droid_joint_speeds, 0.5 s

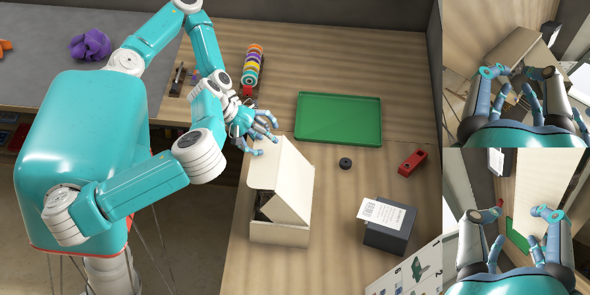R joints 118 11 -85 92 65 -84 -29, 453 124 228, 74 6 -67, -52 68 -52, 64, tips 0 -38 123, 38 0 123, 0 39 123, -38 0 123. L joints 67 86 -81 140 -152 33 126, 434 209 118, 64 -51 -58, 77 49 41, 32, tips 0 23 123, 23 0 123, 0 -22 123, -22 0 123. Torso joints 419. Base. Camera 487 -1188 1454, -8 72 -69, 99 11 -1

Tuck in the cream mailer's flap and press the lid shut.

[0.00, 0.00, 0.00, 0.00, 0.00, 0.00, 0.00, 0.49, 0.000, 0.000, 0.000, 0.000, 0.000, 0.000, 0.000, 0.000, 0.000, 0.000, 0.000, 0.000, 0.86, 0.02, -1.10, -0.41, 0.85, -0.99, -1.17, 0.75, 0.000, 0.000, 0.000, 0.000, 0.000, 0.000, 0.000, 0.000, 0.000, 0.000, 0.000, 0.000, -0.001, 0.000, 0.000, 0.000]
